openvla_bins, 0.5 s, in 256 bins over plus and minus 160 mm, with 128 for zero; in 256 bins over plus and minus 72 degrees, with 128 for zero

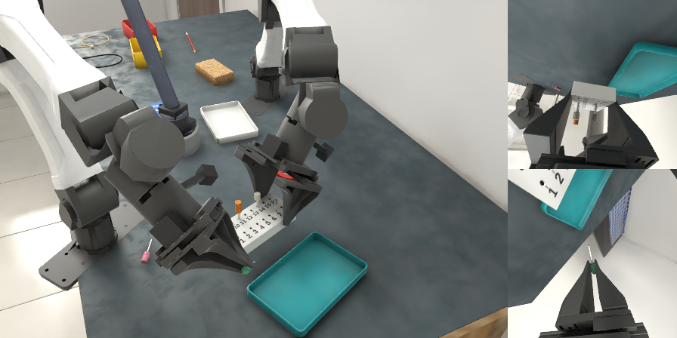R -14 120 581, 69 72 6, 71 -66 -24, 9. L 34 66 742, -45 87 18, 67 46 -59, 60. Camera 578, 0 -79 -61

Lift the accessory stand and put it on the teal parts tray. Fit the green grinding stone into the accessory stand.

164 101 129 86 100 92 0 156 120 111 128 118 121 169
